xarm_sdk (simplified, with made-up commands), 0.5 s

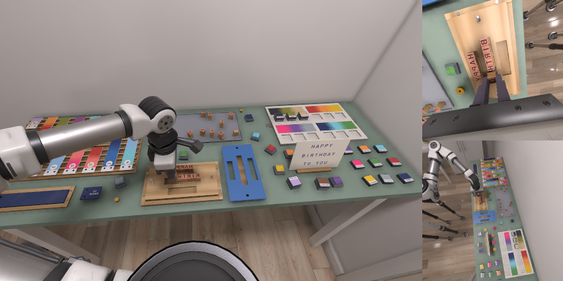R 591 26 70, 1 0 -100, -99 14 -1, 16. Base. Head -13 48. Camera 247 -17 571, 65 -15 -74, -22 -98 0
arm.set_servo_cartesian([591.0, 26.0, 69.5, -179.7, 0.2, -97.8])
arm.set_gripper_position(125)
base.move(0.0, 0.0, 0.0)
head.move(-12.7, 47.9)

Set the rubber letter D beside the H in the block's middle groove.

arm.set_servo_cartesian([590.8, 25.7, 46.5, -179.7, 0.2, -97.9])
arm.set_gripper_position(71)
base.move(-0.2, -0.1, 0.0)
